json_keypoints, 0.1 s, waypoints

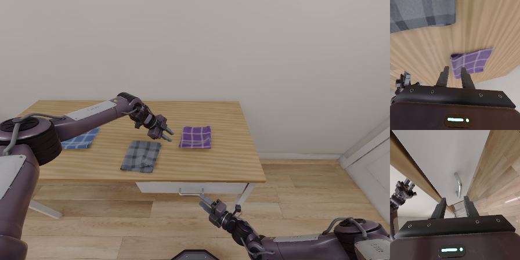R 389 -34 750, 65 72 -23, -32 -2 -95, 43. L 649 128 917, 12 -52 -84, 95 -19 26, 29. Base. Head 0 45. Camera 137 0 1482, 70 0 -71, 0 -100 0
{"right": {"points": [310.8, -120.1, 778.4, 399.3, -33.2, 780.0, 379.3, -34.4, 720.4]}, "left": {"points": [634.3, 190.4, 1018.5, 672.4, 123.0, 923.6, 625.9, 132.3, 911.0]}, "base": [0.0, 0.0, 0.000], "head": [-0.002, 0.786]}

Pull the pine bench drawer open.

{"right": {"points": [318.3, -111.2, 757.0, 407.2, -24.8, 762.6, 389.4, -25.5, 702.3]}, "left": {"points": [635.8, 191.7, 1017.7, 673.3, 123.9, 922.8, 626.7, 133.1, 910.5]}, "base": [-0.2, -0.5, 0.000], "head": [-0.001, 0.786]}
